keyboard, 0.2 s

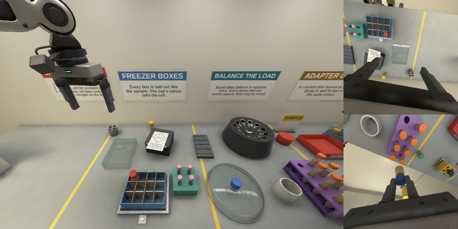R 541 253 151, 24 94 -25, 76 -1 65, 26. L -241 170 305, 0 100 0, -99 0 12, 110. Base. Camera 481, 0 55 84, 100 0 0

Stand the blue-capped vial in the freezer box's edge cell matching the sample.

R> a60 w1 e8 x4
